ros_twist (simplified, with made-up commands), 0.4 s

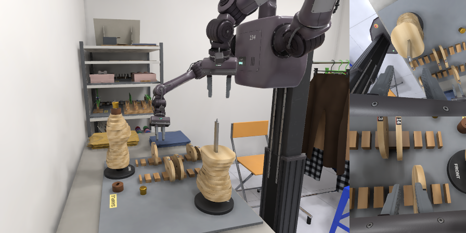R 445 -330 160, 12 53 -84, 99 -3 12, 25. L 349 161 468, -13 -20 -97, 84 -55 0, 49. Base. Camera 735 898 580, -28 -93 -23, -96 29 0

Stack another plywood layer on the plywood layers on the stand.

right_twist: {linear: {x: 0.070, y: -0.091, z: -0.016}, angular: {x: -0.08, y: 0.27, z: -0.06}}
right_gripper: {position: 0.025}
left_twist: {linear: {x: 0.001, y: -0.001, z: 0.000}, angular: {x: 0.00, y: 0.00, z: 0.00}}
left_gripper: {position: 0.049}
cmd_vel: {linear: {x: 0.000, y: 0.000}, angular: {z: 0.000}}
